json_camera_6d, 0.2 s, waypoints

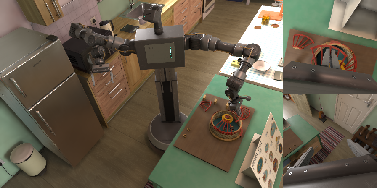R -252 -76 1422, 18 98 -10, -96 15 -24, 110. L 685 139 1508, 43 76 48, -56 64 -52, 4. Base. Camera 1437, -15 -70 -70
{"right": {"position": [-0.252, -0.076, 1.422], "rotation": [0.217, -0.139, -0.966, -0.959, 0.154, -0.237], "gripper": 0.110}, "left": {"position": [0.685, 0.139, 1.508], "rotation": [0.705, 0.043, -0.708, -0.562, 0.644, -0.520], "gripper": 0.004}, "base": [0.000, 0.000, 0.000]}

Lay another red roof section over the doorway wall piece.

{"right": {"position": [-0.253, -0.076, 1.422], "rotation": [0.216, -0.138, -0.967, -0.962, 0.141, -0.235], "gripper": 0.110}, "left": {"position": [0.682, 0.189, 1.502], "rotation": [0.730, 0.010, -0.683, -0.518, 0.659, -0.545], "gripper": 0.000}, "base": [0.000, 0.000, 0.000]}
